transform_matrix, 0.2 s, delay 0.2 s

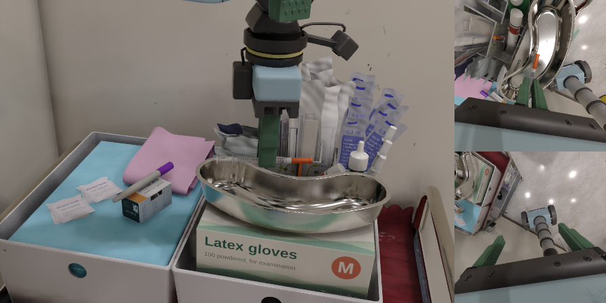R 350 68 1347, 0 0 -100, 0 -100 0, 110. L 535 369 1095, 0 0 -100, -51 -86 0, 7. Camera 177 -77 1400, 49 73 -47, 84 -55 3
right matrix: 1.000 0.001 0.000 0.350 0.001 -1.000 0.000 0.068 0.000 0.000 -1.000 1.347; gripper: 0.110
left matrix: 0.859 -0.512 0.001 0.535 -0.512 -0.859 0.003 0.369 -0.001 -0.003 -1.000 1.095; gripper: 0.007

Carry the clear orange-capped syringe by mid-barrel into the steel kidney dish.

right matrix: 1.000 0.001 0.000 0.350 0.001 -1.000 0.001 0.068 0.000 -0.001 -1.000 1.347
left matrix: 0.735 -0.678 -0.001 0.552 -0.678 -0.735 0.004 0.338 -0.004 -0.002 -1.000 1.080; gripper: 0.005
